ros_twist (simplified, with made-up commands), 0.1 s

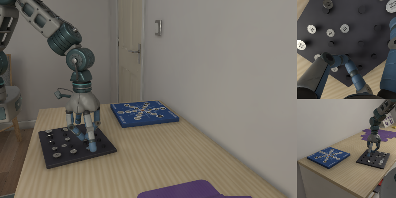R 405 -340 46, 0 0 -100, 100 8 -1, 0, tips 0 -8 158, 114 0 146, 0 9 158, -114 0 147. Base. Camera 321 -1077 403, 38 88 -29, 92 -39 3

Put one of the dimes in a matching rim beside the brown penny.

twist: {linear: {x: 0.096, y: 0.074, z: 0.062}, angular: {x: 0.00, y: 0.00, z: 0.00}}
gripper: {position: 0.000}
thumb: {thumb_x: 0.000, thumb_y: 0.000, thumb_z: 0.000}
index: {index_x: -0.018, index_y: 0.000, index_z: 0.013}
middle: {middle_x: 0.000, middle_y: 0.000, middle_z: 0.000}
ring: {ring_x: 0.025, ring_y: 0.000, ring_z: 0.017}
cmd_vel: {linear: {x: 0.000, y: 0.000}, angular: {z: 0.00}}
